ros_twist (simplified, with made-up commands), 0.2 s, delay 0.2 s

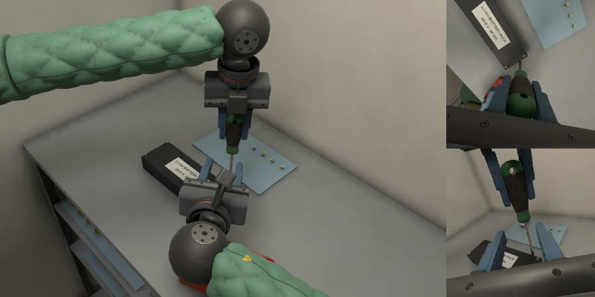R 728 -182 182, 99 -3 -14, -3 -100 -1, 46. L 784 -191 224, 2 1 -100, 15 -99 0, 30. Base. Camera 208 -237 698, 74 8 -67, 14 -99 4

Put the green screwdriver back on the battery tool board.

right_twist: {linear: {x: 0.100, y: 0.000, z: 0.002}, angular: {x: 0.02, y: -0.07, z: 0.02}}
right_gripper: {position: 0.046}
left_twist: {linear: {x: 0.002, y: 0.000, z: 0.001}, angular: {x: 0.00, y: 0.00, z: 0.00}}
left_gripper: {position: 0.000}
cmd_vel: {linear: {x: 0.000, y: 0.000}, angular: {z: 0.00}}
